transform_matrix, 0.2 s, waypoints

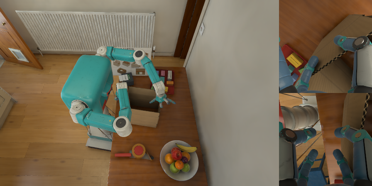R 237 -8 1036, -17 22 -96, 68 -68 -28, 44, tips 0 -29 123, 29 0 123, 0 29 123, -29 0 123. L 568 -7 1036, 23 0 -97, 0 -100 0, 41, tips 0 27 123, 96 0 108, 0 -27 123, -93 0 112. Base. Camera 491 -665 2129, -9 55 -83, 98 17 1
right matrix: 0.712 0.682 -0.168 0.237 0.701 -0.677 0.222 -0.008 0.037 -0.276 -0.960 1.036; gripper: 0.044; thumb: 0.000 -0.029 0.123; index: 0.029 0.000 0.123; middle: 0.000 0.029 0.123; ring: -0.029 0.000 0.123
left matrix: 0.973 -0.001 0.231 0.568 -0.001 -1.000 -0.001 -0.007 0.231 0.001 -0.973 1.036; gripper: 0.041; thumb: 0.000 0.027 0.123; index: 0.096 0.000 0.108; middle: 0.000 -0.027 0.123; ring: -0.093 0.000 0.112
base: 0.000 0.000 0.000

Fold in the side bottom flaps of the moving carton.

right matrix: 0.709 0.693 -0.127 0.260 0.702 -0.677 0.223 -0.009 0.069 -0.248 -0.966 1.034; index: 0.029 0.000 0.124; ring: -0.029 0.000 0.124
left matrix: 0.981 0.000 0.192 0.545 0.001 -1.000 -0.004 -0.006 0.192 0.005 -0.981 1.031; gripper: 0.042; thumb: 0.000 0.028 0.123; index: 0.097 0.000 0.109; middle: 0.000 -0.028 0.124; ring: -0.095 0.000 0.109
